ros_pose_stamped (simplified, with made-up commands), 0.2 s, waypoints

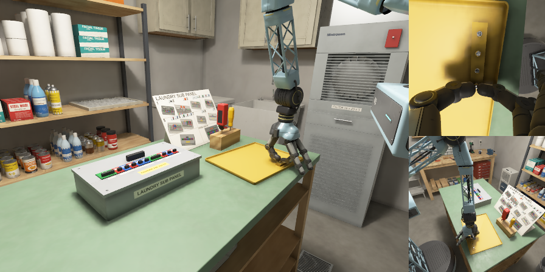R 423 -329 23, 0 0 -100, -94 33 0, 1, tips 0 -14 158, 30 113 166, 0 10 160, -30 112 168. Camera 252 626 424, 47 -82 -31, -86 -50 1
pose: {position: {x: 0.4227, y: -0.3291, z: 0.0230}, orientation: {x: 0.578, y: -0.816, z: 0.001, w: 0.003}}
gripper: {position: 0.0013}
thumb: {thumb_x: 0.0000, thumb_y: -0.0144, thumb_z: 0.1583}
index: {index_x: 0.0303, index_y: 0.1133, index_z: 0.1659}
middle: {middle_x: 0.0000, middle_y: 0.0103, middle_z: 0.1603}
ring: {ring_x: -0.0303, ring_y: 0.1117, ring_z: 0.1677}

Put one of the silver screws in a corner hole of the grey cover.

pose: {position: {x: 0.4228, y: -0.3292, z: 0.0318}, orientation: {x: 0.578, y: -0.816, z: 0.001, w: 0.003}}
gripper: {position: 0.0000}
thumb: {thumb_x: 0.0000, thumb_y: -0.0105, thumb_z: 0.1562}
index: {index_x: 0.0303, index_y: 0.1053, index_z: 0.1709}
middle: {middle_x: 0.0000, middle_y: 0.0052, middle_z: 0.1580}
ring: {ring_x: -0.0303, ring_y: 0.1113, ring_z: 0.1675}
